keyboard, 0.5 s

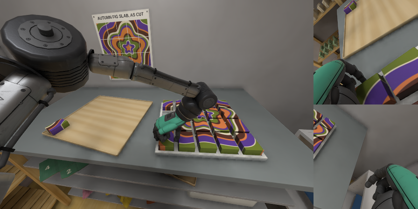R 471 165 135, 0 100 0, 31 0 95, 40, tips 15 9 124, 15 84 125, 6 44 74, -9 40 66, -21 39 60. L 16 351 311, 0 100 0, 99 0 -10, 37, tips 15 -11 124, 15 -82 125, 7 -45 63, -10 -42 56, -22 -42 51. Base. Head 18 21. Camera 391, -3 53 85, 100 6 0

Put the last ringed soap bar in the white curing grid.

R> x1 L> a5 r25 w5 z2 middle 0 1 2
